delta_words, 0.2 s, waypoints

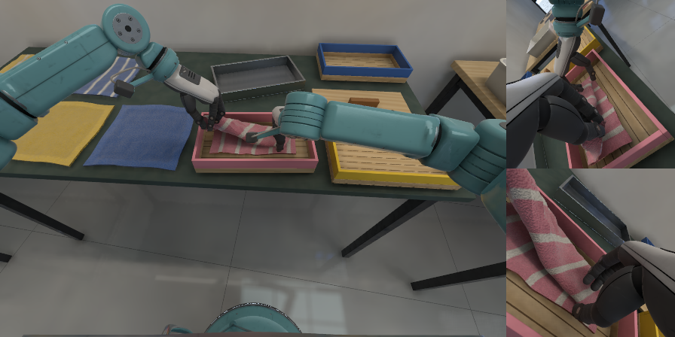R 67 423 389, 0 100 8, 0 -8 100, 32, tips 14 23 124, 21 70 125, 4 70 125. L -109 355 379, 0 100 0, -100 0 -3, 0, tips 15 -39 125, 22 -52 126, 4 -54 124. Base. Head 0 55. Camera 468, 0 82 57, 100 0 0

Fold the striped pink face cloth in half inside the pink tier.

R down 3 tipaway 0 open 1t500500500i500500500m500500500 L open 1t504467484i497523489m500507496
